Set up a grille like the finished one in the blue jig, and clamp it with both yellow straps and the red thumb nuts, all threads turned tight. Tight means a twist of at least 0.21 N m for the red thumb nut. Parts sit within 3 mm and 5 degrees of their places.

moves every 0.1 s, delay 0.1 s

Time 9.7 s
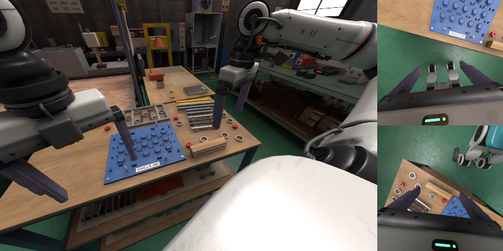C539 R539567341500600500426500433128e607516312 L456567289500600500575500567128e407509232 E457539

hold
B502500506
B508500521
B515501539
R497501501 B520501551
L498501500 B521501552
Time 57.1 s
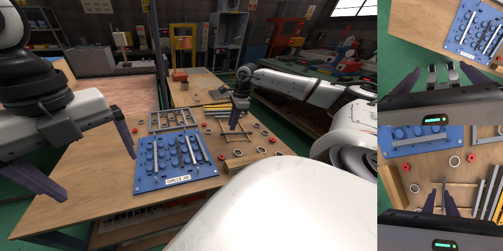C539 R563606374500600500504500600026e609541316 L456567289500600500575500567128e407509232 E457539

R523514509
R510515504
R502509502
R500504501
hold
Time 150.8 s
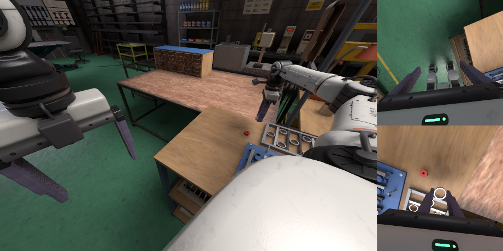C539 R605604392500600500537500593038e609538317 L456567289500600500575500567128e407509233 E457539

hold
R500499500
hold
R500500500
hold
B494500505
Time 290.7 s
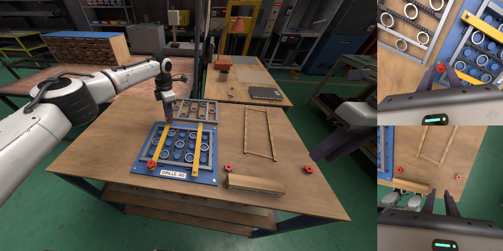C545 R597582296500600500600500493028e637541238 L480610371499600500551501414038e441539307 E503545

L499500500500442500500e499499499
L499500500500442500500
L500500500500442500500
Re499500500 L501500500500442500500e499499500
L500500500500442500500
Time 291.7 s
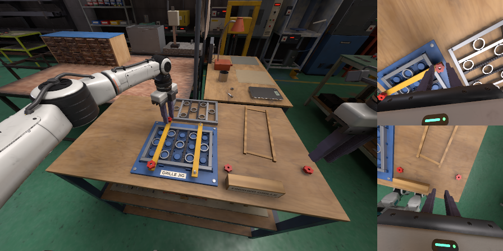C545 R597582296500600500600500493028e637541238 L480611371500600499541500591038e441540307 E503545

L499500500500466500500
L500500500500488500500
L500500500500498500500
hold
hold
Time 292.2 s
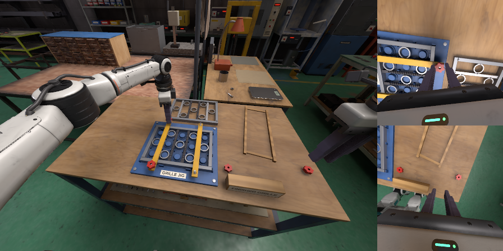C545 R597582296500600500600500493028e637541238 L480611371500600499490501600028e441541307 E503545

hold
hold
L500500501501524500500e499497501
L500500501501548500500
L500500501500558500500
L500500501500558500500
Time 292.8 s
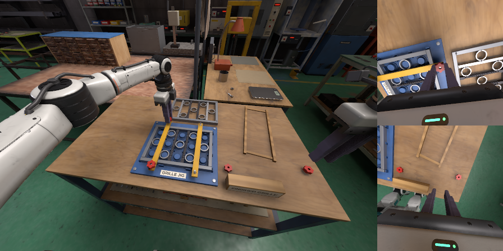C545 R597582296500600500600500493028e637541238 L480610371500600499535501594027e441540307 E503545

L500500501501558500500e499499501
L500500501500559499500
L500500501500559499500
Re500500499 L500500502500558500500e500498500
L500500502500558500500
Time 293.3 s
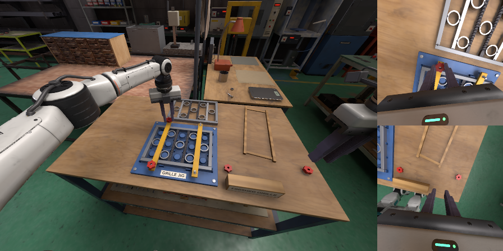C545 R597583296500600500600500493028e637541238 L480611371499600499599501512027e441541307 E503545

L501500502500558499500
L501500502500559499500
L501500502500559499500
L501500502500558499500e499497500
L501500501500558499500
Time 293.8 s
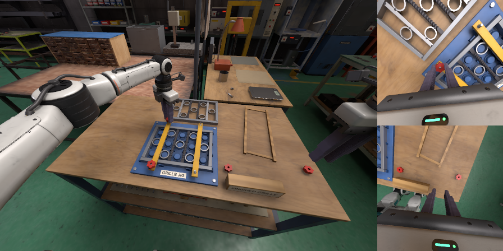C545 R597582296500600500600500493028e637540238 L480610371499600500547500412027e441540308 E503545

L501500501500559500500
L501500501500559500500
L501500501500558500500
L501500501500558500500e501498501
L501500501500559500500
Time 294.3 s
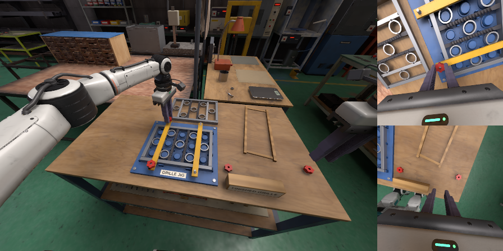C545 R597581296500600500600500493028e637540238 L480610371500600501453500411027e440540307 E503545

L501500501500559500500
L501500501500558500500
L501500500500558500500
L501500500500559500500e502498501
Re500501500 L501500500500555500511
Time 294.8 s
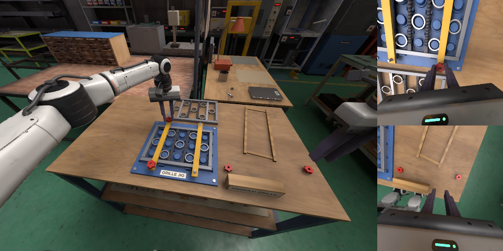C545 R597582296500600500600500493028e637540237 L480611371500600501400500501027e439541307 E503545

L501500500500534500500
L501500500500512500500
L501500500500502500500
L500500500
hold
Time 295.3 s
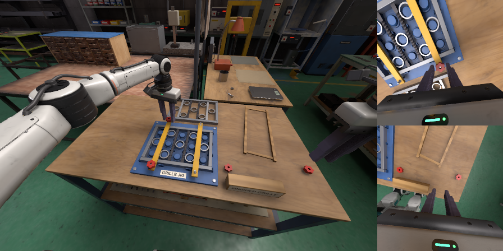C545 R597582296500600500600500493028e637540238 L480610371501600500409500541038e440541307 E503545

hold
hold
L500500500500476500500e501497501
L500500500500452500500
L500500500500442500500
L500501500500442500500
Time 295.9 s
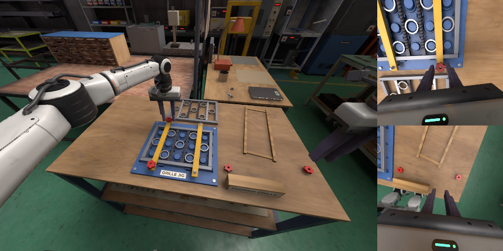C545 R597582296500600500600500493028e637540238 L480611371500600501400500497038e440540307 E503545

L500500500500442500500e502499501
L500500500500442500500
L500500500500442500500
L500500500500442500500e502498501
L500499500500441500500
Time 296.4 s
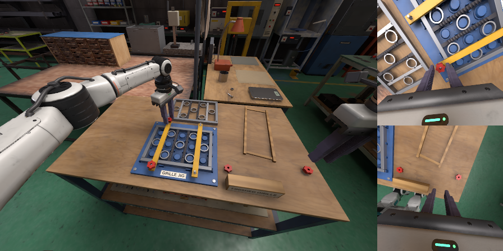C545 R597583296500600500600500493028e637540237 L480611371500600500457500410038e440541307 E503545

L500499500500441500500
L500500499500442500500
L500501499500442500500e501498501
L500500500500442500500
L500499500500442500500
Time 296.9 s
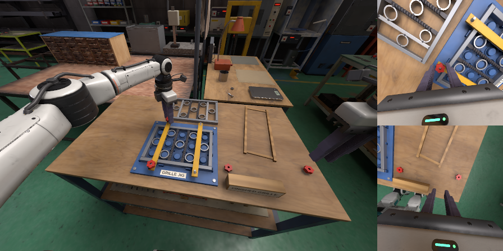C545 R597581296500600500600500493028e637540238 L480610371499600500560501420038e441540307 E503545

L500500500500442499500
L500501500500442499500e500498501
L499500500500442500500
L500499500500442500500
L500500500500442500500
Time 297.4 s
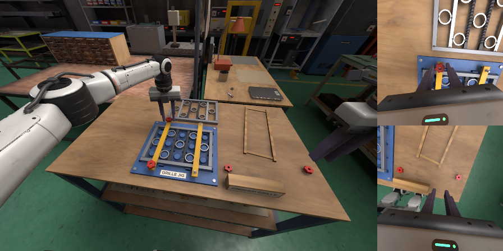C545 R597582296500600500600500493028e637540238 L480610371500600500599500516038e441539307 E503545

L500500500500441500500
L500500500500442500500e500498500
L500501500500442500500
L500500500500442499500
L500500500500446499462
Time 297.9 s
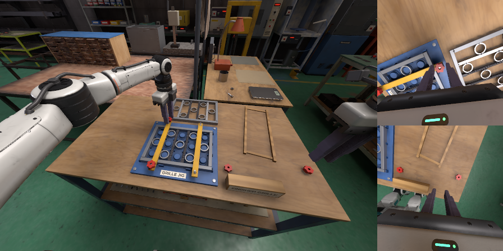C545 R597582296500600500600500493028e637540238 L480611371500600500531500595038e441540307 E503545

L500500500500466500500
L500500500500487500500
L500500500500498500500
L500500501
hold
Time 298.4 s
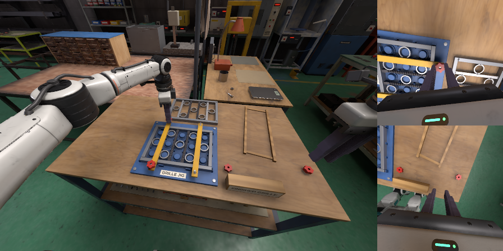C545 R597582296500600500600500493028e637540238 L480611371501600500490501599027e441540307 E503545

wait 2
L500500501500524500500e501496500
L500500501500549500500
L500500501500558500500
L500500501500559500500
L500500501500559500500
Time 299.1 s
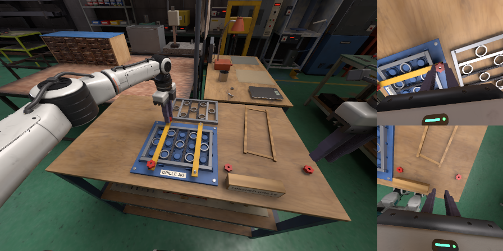C545 R597581296500600500600500493028e637540238 L480610371500600499544501590027e441540308 E503545

L500500501500559500500e501497500
L500500502500559500500
L500500502500559500500
L500500502500559500500
L500500502500559500500
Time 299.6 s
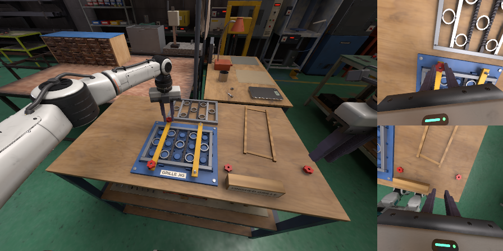C545 R597582296500600500600500493028e637540238 L480611371499600499600501502027e441540308 E503545

L501500502500559500500e500498499
L501500502500559500500
L501500502500559500500
L501500502500559500500
L501500501500560500500e501500501
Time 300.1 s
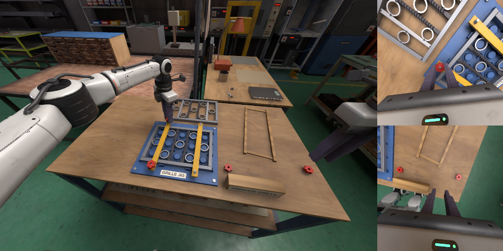C545 R597582296500600500600500493028e637540238 L480611371499600500548501412027e440540308 E503545

L501500501500560500500
L502500501500559500500
L502500501500559500500e502498501
L502500501500559500500
L501500501500559500500
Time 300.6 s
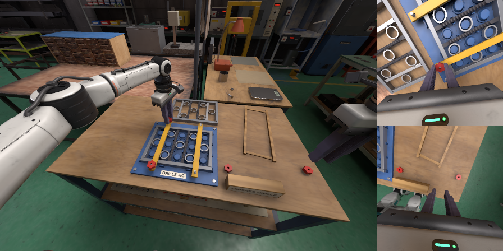C545 R597582296500600500600500493028e638540238 L480611371500600501435501424027e440540307 E503545

L501500500500559500500
L501500500500559500500
L501500500500559500500e502498501
L501500500500555500511
L501500500500535500500
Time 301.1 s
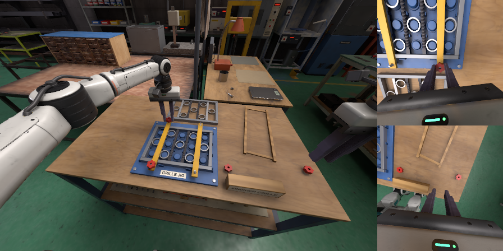C545 R597582296500600500600500493028e637540238 L480611371501600500402501522027e440540307 E503545

hold
hold
hold
hold
L500501500500476501500
L500500500500452501500
